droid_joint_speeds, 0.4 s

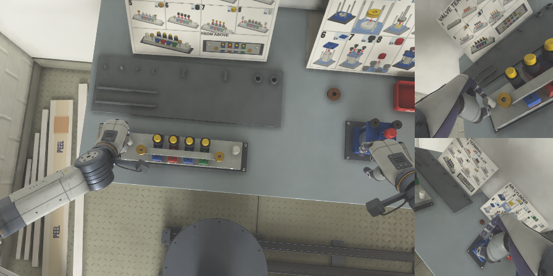R joints 71 86 -72 134 67 -59 36, 437 -293 232, 0 0 -100, 95 30 0, 14, tips 15 26 124, 15 67 125, 6 43 74, -10 40 66, -22 39 60. L joints 70 76 -101 124 32 -51 72, 458 314 77, -2 -1 -100, -100 -1 2, 8, tips 16 -31 124, 15 -63 125, 6 -45 63, -10 -43 56, -22 -42 51. Torso joints 736. Camera 325 86 1078, 16 0 -99, 9 -100 1

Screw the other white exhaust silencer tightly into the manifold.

[0.00, 0.00, 0.00, 0.00, 0.00, 0.00, 0.00, 0.86, 0.000, 0.000, 0.000, 0.000, 0.000, 0.000, 0.000, 0.000, 0.000, 0.000, 0.000, 0.000, 0.000, 0.000, 0.000, -0.01, 0.05, 0.00, 0.00, -0.01, 0.06, -0.04, 0.90, -0.003, 0.028, 0.006, -0.004, -0.028, 0.008, 0.000, 0.000, 0.000, 0.000, 0.000, 0.000, 0.000, 0.000, 0.000, 0.000]
